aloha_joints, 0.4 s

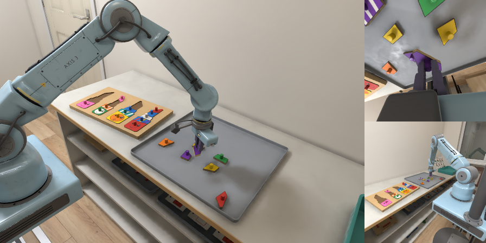R joints 13 51 -22 93 13 50 -42, 557 -250 87, -1 4 -100, -33 -94 -3, 11. Torso joints 519. Base. Camera -6 -645 637, 64 54 -55, 66 -75 4
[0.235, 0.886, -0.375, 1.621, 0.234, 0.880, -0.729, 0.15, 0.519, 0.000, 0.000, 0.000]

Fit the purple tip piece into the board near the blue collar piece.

[0.032, 0.857, -0.341, 1.676, 0.252, 0.844, -0.644, 0.00, 0.519, 0.000, 0.000, 0.000]
